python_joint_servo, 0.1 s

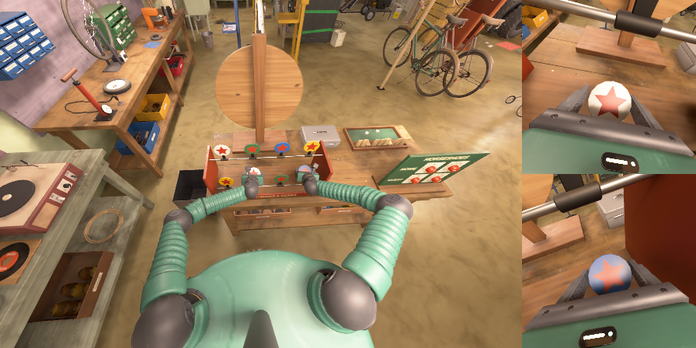R joints 57 92 54 99 14 -47 105, 654 -337 974, 75 -19 -63, -24 -97 0, 84. L joints 20 115 80 85 14 -61 81, 674 -36 975, 77 -10 -63, -13 -99 0, 86. Torso joints 856. Base. Head -7 57. Camera 105 -11 1830, 54 -7 -84, -12 -99 0
right.servo_j([0.991, 1.610, 0.942, 1.723, 0.245, -0.819, 1.831])
right.gripper.move(0.084)
left.servo_j([0.353, 2.012, 1.396, 1.475, 0.243, -1.064, 1.410])
left.gripper.move(0.086)
torso.move(0.856)
base.move(0.000, 0.000, 0.000)
head.move(-0.123, 0.987)

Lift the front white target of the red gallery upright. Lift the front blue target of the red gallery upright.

right.servo_j([0.996, 1.616, 0.943, 1.725, 0.229, -0.823, 1.836])
right.gripper.move(0.080)
left.servo_j([0.355, 2.011, 1.396, 1.477, 0.245, -1.064, 1.408])
left.gripper.move(0.082)
